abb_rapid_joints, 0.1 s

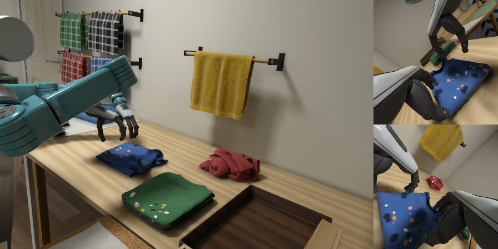R joints 134 7 -109 109 88 -112 153, 509 -97 108, 11 -17 -98, 52 -83 21, 61, tips 15 9 125, 21 85 125, 4 85 125. L joints 103 10 -78 53 121 -68 -61, 628 -42 78, -3 -21 -98, 12 97 -21, 61, tips 15 -8 124, 21 -85 125, 4 -85 125. Torso joints 116. Base. Camera -78 -877 462, 77 57 -28, 61 -79 8
T_ROB_R: MoveAbsJ [134.0,6.6,-108.6,109.2,87.7,-112.4,152.6], vmax, fine, tool0;
T_ROB_R: g_MoveTo 61.5;
T_ROB_R: Set_thumb [15.0,8.6,124.6];
T_ROB_R: Set_index [21.4,85.0,125.5];
T_ROB_R: Set_middle [4.0,85.2,125.4];
T_ROB_L: MoveAbsJ [103.4,9.9,-78.3,53.5,120.8,-67.9,-61.2], vmax, fine, tool0;
T_ROB_L: g_MoveTo 61.3;
T_ROB_L: Set_thumb [14.6,-8.5,124.2];
T_ROB_L: Set_index [21.4,-84.7,125.2];
T_ROB_L: Set_middle [3.6,-84.8,125.2];
Set_torso [115.8];
Set_base [0.0,0.0,0.0];

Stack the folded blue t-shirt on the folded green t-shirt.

T_ROB_R: MoveAbsJ [134.2,1.8,-111.6,104.4,91.4,-110.4,156.0], vmax, fine, tool0;
T_ROB_R: Set_thumb [15.0,8.8,124.6];
T_ROB_R: Set_index [21.3,84.6,125.5];
T_ROB_R: Set_middle [4.1,84.5,125.5];
T_ROB_L: MoveAbsJ [102.9,9.8,-78.4,53.3,120.7,-67.6,-61.5], vmax, fine, tool0;
T_ROB_L: g_MoveTo 61.8;
T_ROB_L: Set_thumb [14.7,-8.5,124.2];
T_ROB_L: Set_index [21.3,-84.1,125.2];
T_ROB_L: Set_middle [3.7,-84.3,125.2];
